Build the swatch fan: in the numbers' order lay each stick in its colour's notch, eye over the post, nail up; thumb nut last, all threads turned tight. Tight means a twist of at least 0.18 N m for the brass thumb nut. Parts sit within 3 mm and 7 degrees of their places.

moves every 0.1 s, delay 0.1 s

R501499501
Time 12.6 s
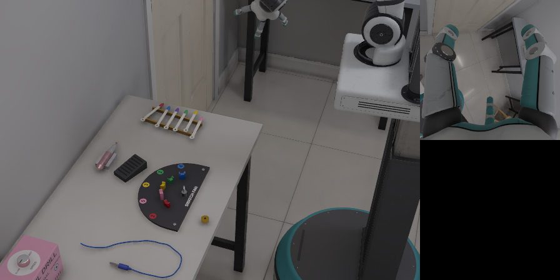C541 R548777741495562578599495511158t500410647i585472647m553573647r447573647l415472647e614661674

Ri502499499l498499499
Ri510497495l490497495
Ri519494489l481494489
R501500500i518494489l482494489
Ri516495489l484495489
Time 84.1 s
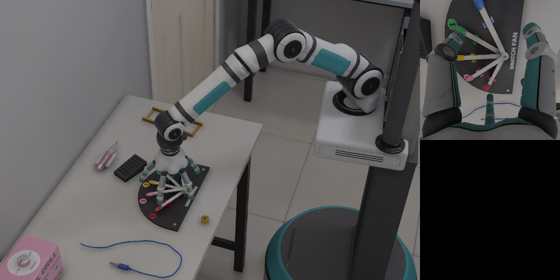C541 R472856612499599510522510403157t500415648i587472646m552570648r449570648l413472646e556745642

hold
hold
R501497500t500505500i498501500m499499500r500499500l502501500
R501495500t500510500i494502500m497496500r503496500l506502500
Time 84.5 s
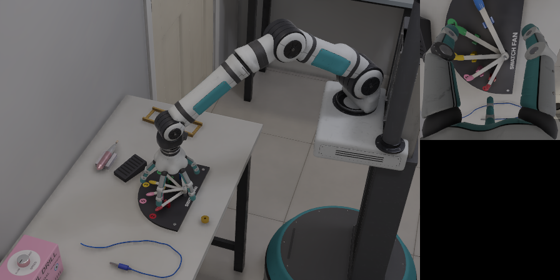C541 R472856612499599510522510403158t500411647i585472646m552572647r448573647l415472647e556745642

R502493500t500512500i492503500m495494500r505493500l508502500
R503492499500498501500t500510500i491503500m494493500r506492500l509503500
R505491498499497501500t500507500i490503500m494492500r506492500l509503500
R507491496499496501500t500505500i490503500m494492500r506492500l510503500
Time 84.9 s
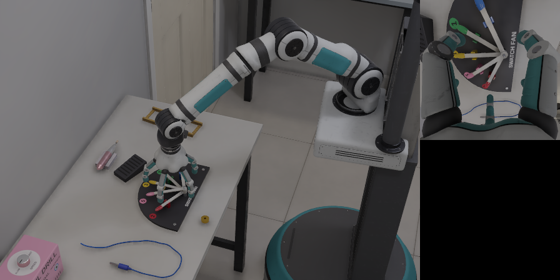C541 R473854611498599510523510403140t500424647i576475647m546564647r454564647l424476647e557744642

R508491495498495502500t500503500i490503500m494492500r506491500l510503500
R508492495498494503500t500504500i490503500m494492500r506491500l510503500
R509494495498493503500t500505500i489504500m494491500r506491500l510503500
R509495494498493503500t500507500i489504500m494491500r506491500l510503500
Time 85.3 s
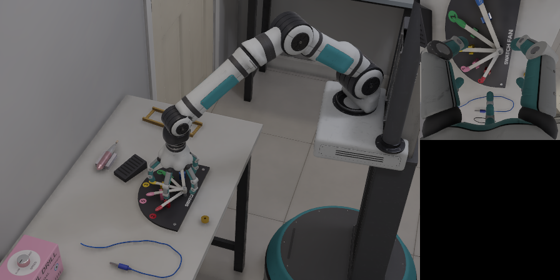C541 R476850608493600507532509406117t500431647i562480647m538553647r462552647l438480647e561738642

R508496494498494503500t500508500i489504500m494491500r506491500l510503500
R508496494498494503500t500508500i489503500m494491500r507491500l510504500
R509497494498494503500t500508500i489503500m493491500r507491500l511504500
R509498494498494502500t500508500i489504500m493491500r507491500l511504500
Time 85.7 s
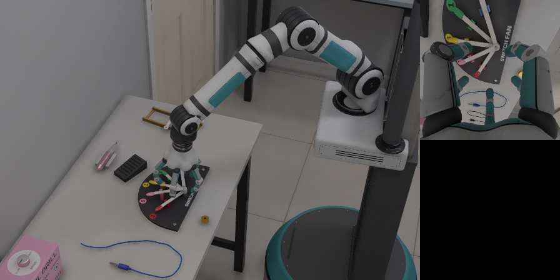C541 R478849606489599504539508408096t500439647i550484647m532544647r469543647l448483647e564735642

R508498494499494502500t500508500i489504500m493491500r507490500l511503500
R508498494499493502500t500509500i489504500m493490500r507490500l511503500
R509499494499493502500t500510500i488504500m493490500r507490500l512504500
R509499494499493502500t500511500i488504500m493490500r507491500l512504500
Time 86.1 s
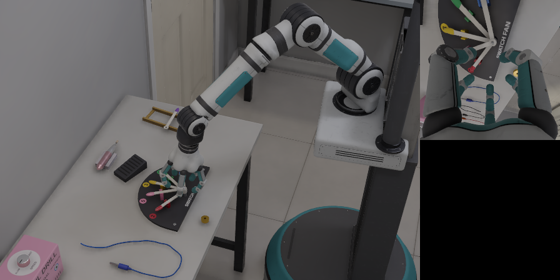C541 R482849602485599500548508413067t500452647i536489647m523531647r478530647l463488647e568732642

R509499494499493501500t500511499i495502499m496495499r504495499l506502499
R509499494499493501500t500511499i495501499m496495499r504495499l506502499
R510500494499493500500t500511500i497501500m497496500
R510500493499493500500t500503500i499500500m499498499r501499499l502501499
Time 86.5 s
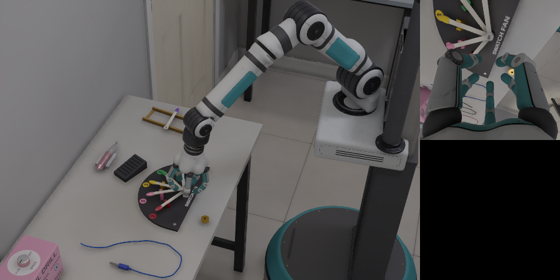C541 R485849599484599498557507418046t500466646i528491646m517524647r483524646l471491646e570731642

R509500493500493500500t500507497i487504495m492488495r508489495l513504495
R509501493501493499500t500501500i499500500m500499500r500499500l501500500
R508501493501493498500t500503501
R508501494500494498500
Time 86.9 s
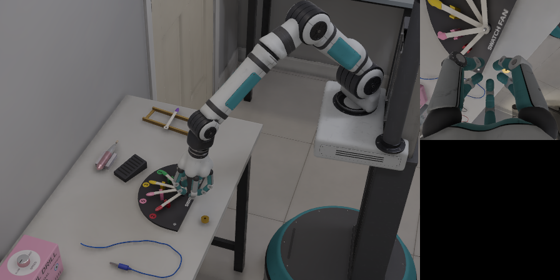C541 R489850596486599497566507425038t500469646i524492646m515520646r485520645l476492645e570731641

R508502494500494498500t500505499i494502498m496495498r504495498l506502498
R509502494501493498500t500513493i481506490m488484490r512484490l520507490
R508502494502493497500t500501500i502500501m501502501r499502501l498500501
R508502494501494497500t500496502m505507503
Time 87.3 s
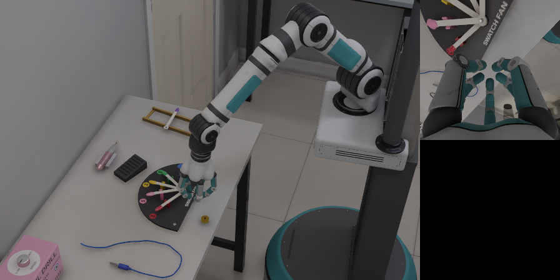C541 R492851593489599497572506431019t500478643i515495641m509513642r491512641l485495641e571731640

R508503494501494497500
R508504494501494497500i505498502l495498502
R507504494501494497500
R508505494501494497500
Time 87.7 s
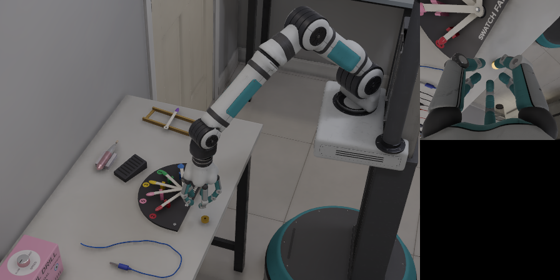C541 R494853591494600498578503437039t500472646i526492647m516522646r484522646l474492646e570733638

R508506494502494497500
R507507494502494497500
R506508495501495498500
R506508496500496498500
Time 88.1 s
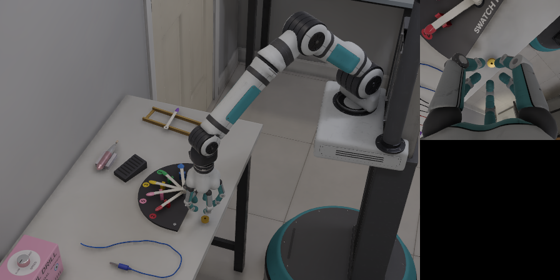C541 R497856588499600500583501445040t500472646i526491647m516522646r484522646l474492647e568735635

R505507498500497499500
R503506499
R502505500500499500500
R501503500
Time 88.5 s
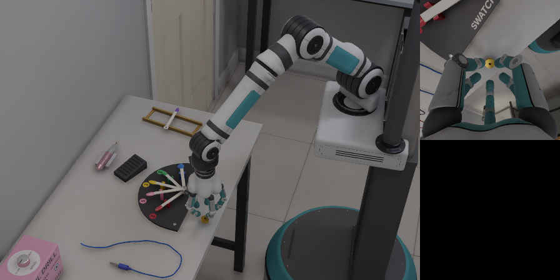C541 R499860587500600500585500448040t500472646i526491647m516522646r484522646l474492647e567737633

R501501500
hold
hold
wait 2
R501505501
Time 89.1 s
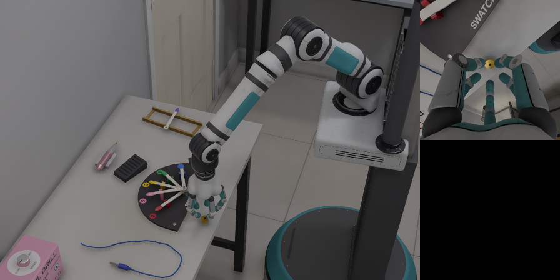C541 R499861587500600500585500448040t500472646i526491647m516522646r484522646l474492647e567738633

R501512501
R501516501499500500500
R501517501
R501515501
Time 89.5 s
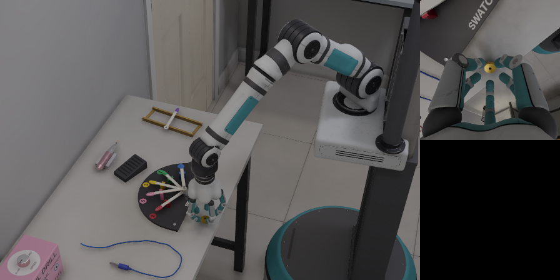C541 R499867587500600500585500448040t500472646i526491647m516522646r484522646l474492647e565741632

R501512501
R501506501
hold
hold
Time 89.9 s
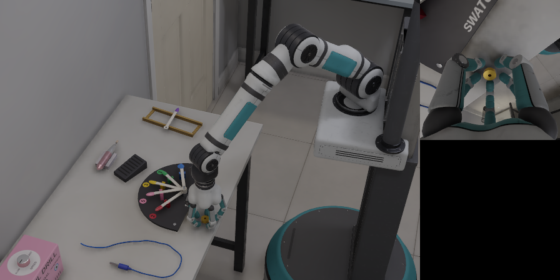C541 R499871587500600500585500448040t500472646i526491647m516522646r484522646l474492647e564742631

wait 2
Rt500503500i496501500m498498500r502497500l503501500
Rt500504500i495502500m497497500r503496500l505501500
Rt500504500i495502500m497496500
Rt500504500i495502500m497496500r503496500l505502500
Rt500504500i495502500m497496500r503496500l505502500
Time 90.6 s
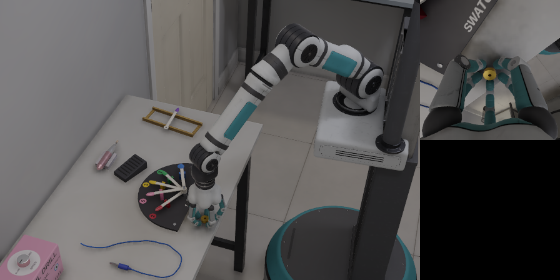C541 R499871587500600500585500448032t500475646i522493647m514520646r486519647l477492647e564742631

Rt500504500i494502500m497496500r503496500l505502500
Rt500504500i494502500m497496500r503496500l505502500
Rt500504500i499500499m497496500r503496500l501500500
Rt500501500i497501498m499498499r501498499l503501499
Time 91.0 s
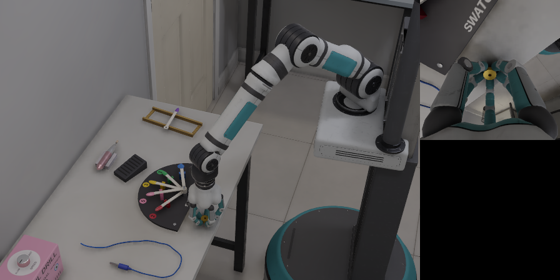C541 R499871587500600500585500448023t500480647i517495648m511516647r489516647l482494648e564742631

R501498500t500504497i491503495m496494495r505494495l509503495
R501492500t500508495i485505492m492489492r508489492l514505492
R501485501t500511494i483506490m491487491r510487491l517506490
R500476504500498501500t500510495r509487492l516506491
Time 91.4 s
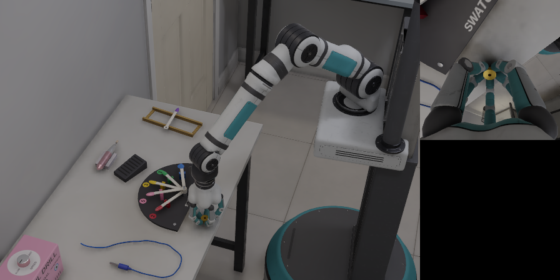C541 R499869587500600500585500448020t500481646i516495647m511515646r490514646l483494647e565741632

R497471508499495502500
R492470515498490504500i484505491
R490473521497486506500
R488476523497484507500
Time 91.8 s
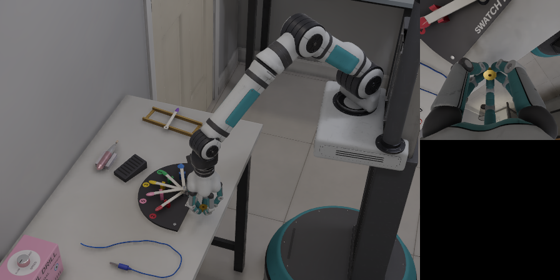C541 R496858591496600497590503457020t500482646i516495647m511515646r490514646l483494647e569733638

R487479524499484506500
R486483525501484504500
R486486525502483502500
R487489524503483499500
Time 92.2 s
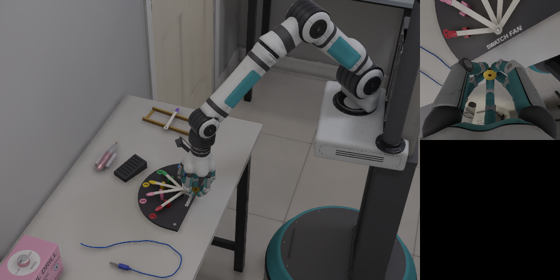C541 R490850601490599494598509480020t500482646i516495647m511515646r490514646l483494647e570729644

R486491524504483497500
R486496523505484495500
R488501521504485494500
R491506515503489495500
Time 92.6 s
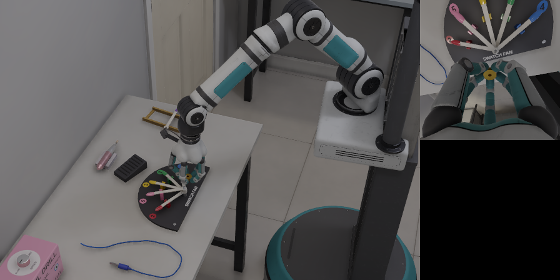C541 R484848611496600498600504505020t500482646i516495647m511515646r490514646l483494647e566732647

R495510509502494497500
R499507504
R501502502500499500500
hold
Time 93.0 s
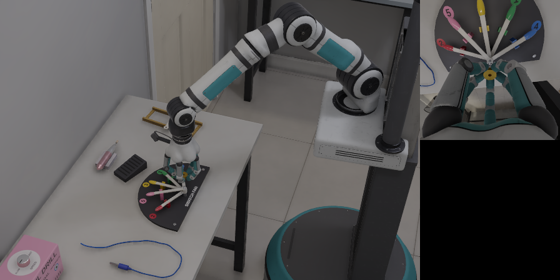C541 R482851614500600500599500513020t500482646i516495647m511515646r490514646l483494647e563735647

hold
hold
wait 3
R501506500
R501513500
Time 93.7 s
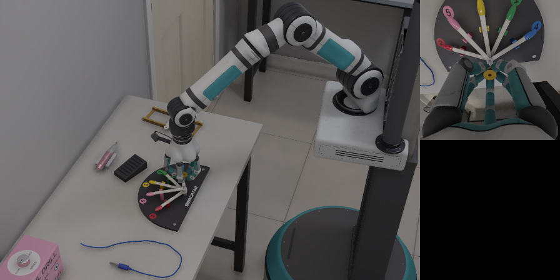C541 R482851614500600500599500514020t500482646i516495647m511515646r490514646l483494647e562735647

R501518500
R501517500499500501500m492487492r507487492l515507491
R501512500
R502508501
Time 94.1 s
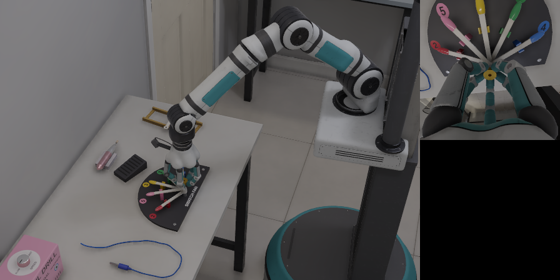C541 R482859614500600500599500514020t500482646i516495647m511515646r490514646l483494647e560738646

R501505501
R501504500
R501502500
R501500500
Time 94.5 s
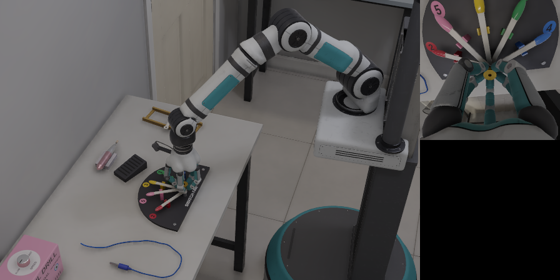C541 R482861614500600500599500514020t500482646i516495647m511515646r490514646l483494646e559739645

hold
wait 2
R501500500500506500500
R501500500500513500500
R501500500500522500500
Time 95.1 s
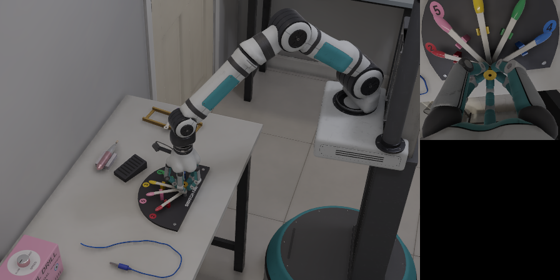C541 R482861614500600500599501511020t500482646i516495647m511515646r490514646l483495646e559739645

R501500500500531500500
R501500500500541500500
R501500500499549500500
R501500500499553500500
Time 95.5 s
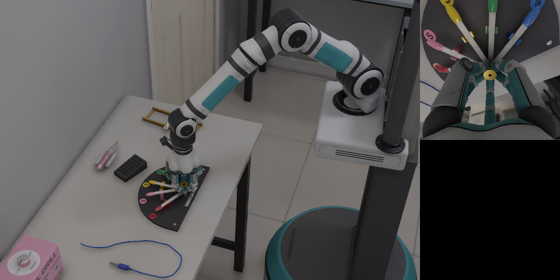C541 R482861614500600500595500468020t500482646i516495647m511515646r490514646l483495646e559739645

R501500500500554500500
R501500500500554500500
R501500500500554500500
R501500500499554500500
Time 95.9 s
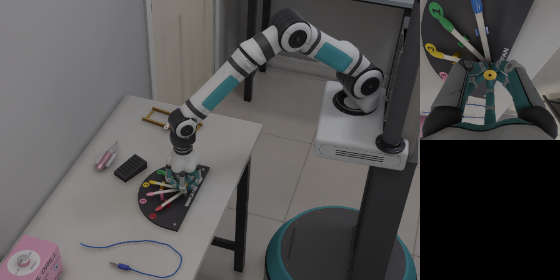C541 R482861614499600500536500407020t500482646i516494647m511515646r490514646l483495646e559739645

R501500500499554500500
R501500500499555500500
R501500500500555500500
R501500500500554500500i484507491m491488493l515505492
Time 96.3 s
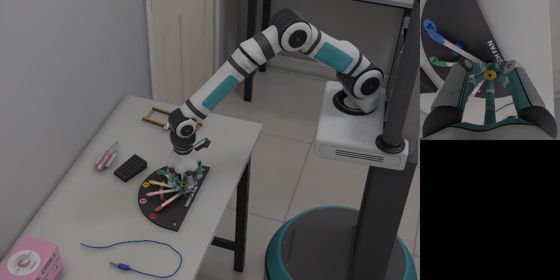C541 R482861614499600500459499409020t500482646i516494647m511514646r490514646l483495646e559739645

R501500500499554500500
R501500500499554500500
R501500500500554500500
R501500500500554500500
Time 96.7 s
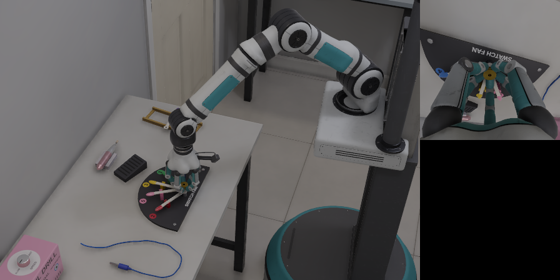C541 R482861614499600500407499464020t500482646i516495647m510515646r489514646l483494647e559739645

R501500501499554500500
R501500501499554500500
R501500500499554500500t501509495i484505491l515507491
R501500500500554500500
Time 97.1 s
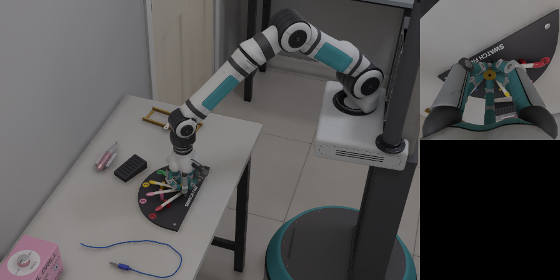C541 R482861614499600500405500531020t500482646i516495647m510515646r489514646l483494647e559739645

R501500500500554500500
R501500500499554500500
R501500501499554500500
R501500501500554500500
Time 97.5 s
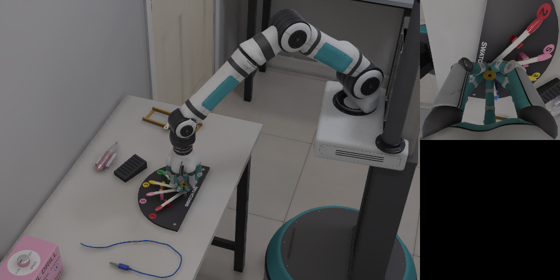C541 R482861614499600500463500593020t500482646i516495647m510515646r489514646l483494647e559739645

R501500500500554500500
R502500500499554500500
R502500500499554500500m493487492
R501500500500554500500
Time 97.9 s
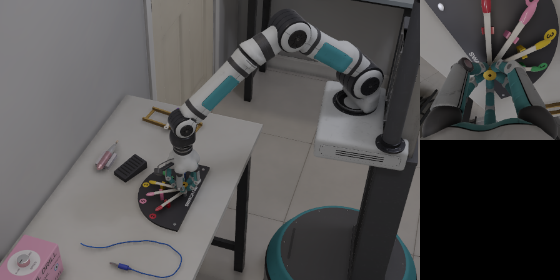C541 R482861614500600500530500595020t500482645i516495647m510515647r490515646l483495647e559739645

R501500500500551500500
R501500500500532500500
R501500500500512500500
hold
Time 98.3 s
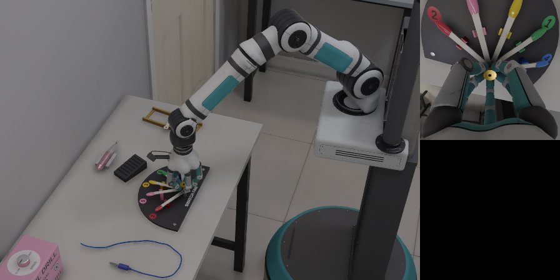C541 R482861614500600500582500557020t500482645i516495647m511515646r490515646l483495647e559739645

hold
Rt500507497i488504494m494490494r506489494l512504494
R501500500499499500500t500502499i496502498m498496498r502496498l504502498
R501500500499497500500t500499500i500500499m500501500r499500500l499500500
R501500500500495500500i500500499r499500500
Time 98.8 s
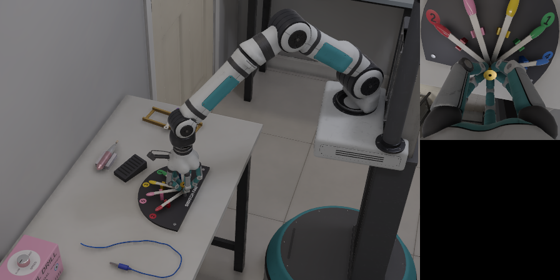C541 R482861614500600500583500556021t500482646i517495647m511515647r490515646l483495647e559739645

R501501500500490500500t500499500i500499500m500500499r499500500l499500500
R502500500500483500500t500499500i500499500m501500500r500501500
R501500501500473500500t500497500i502499500m502501500r499502500l497499500
R501499501500464501500i503498500m503502500r498503500l496499500
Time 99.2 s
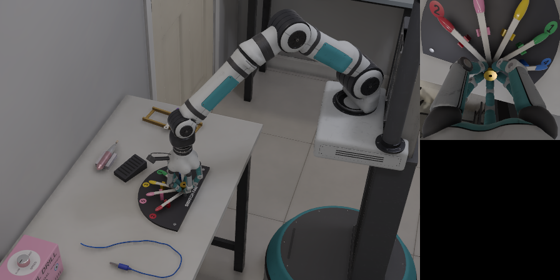C541 R482862614500600500571500571025t500480646i519494647m512517647r489516647l481494647e559739645

R501499501500456501500t500499500
R502498501500450500500t500499500i503499500m501502500
R501498501500447500500i503499500l498499500
R501498501500446500500t500498501r499501500
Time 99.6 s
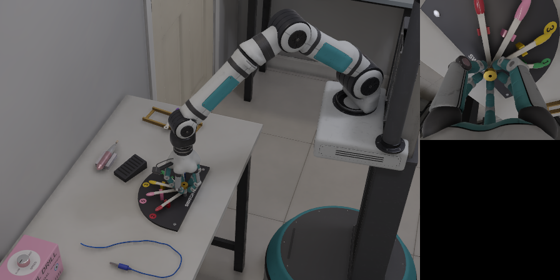C541 R482862614500600500521500598030t500478646i521493647m514519647r487519647l478493647e559739645

R501499500500446500500
R501499500500446500500
R501499501500446500500
R501498501500446500500
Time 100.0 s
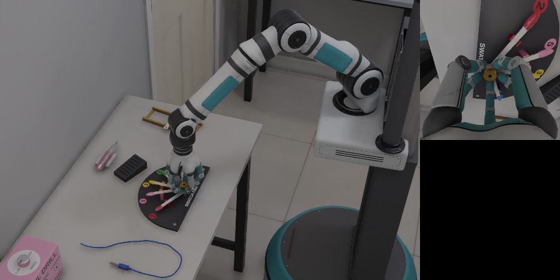C541 R482862614500600500445500584032t500476647i524492647m514520647r486520647l477492647e559739645

R501498501500446500500
R501498500500446500500
R501499501500446501500
R501499501500446501500
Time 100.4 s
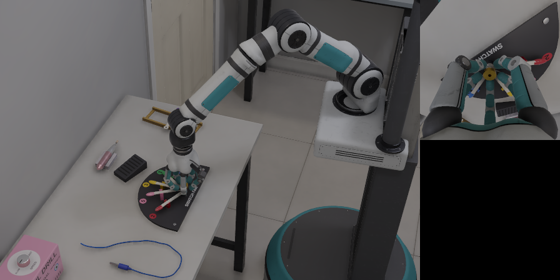C541 R482861614500600500401500510032t500476647i524492647m514520647r486520647l476492647e559739645

R501499501500446500500
R501498500500446500500
R501499500500446500500
R501498501500446500500
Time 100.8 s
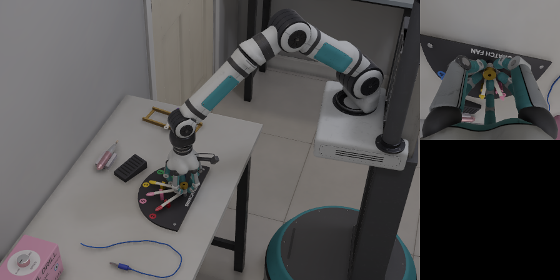C541 R482862614500600499417500444032t500476647i524492647m514520647r486520647l476492647e559739645

R501499501500446500500
R501499501500446501500
R502499500500446501500
R502498500500446501500
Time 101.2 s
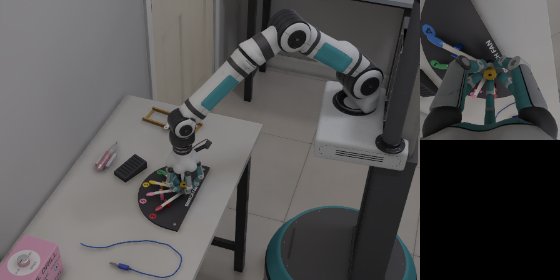C541 R482862614500600499482499402032t500476647i524492647m514520647r486520647l476492647e559739645

R501498501501446500500
R501498501501446500500
R501499500500446500500
R501499501500446500500
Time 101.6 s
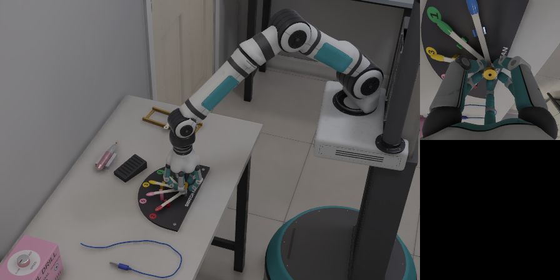C541 R482861614500600500557500418032t500476647i524492647m514520647r486520647l476492647e559739645

R501499501500446501500
R501498501500446501500
R501498501500446500500
R501498501500461500500
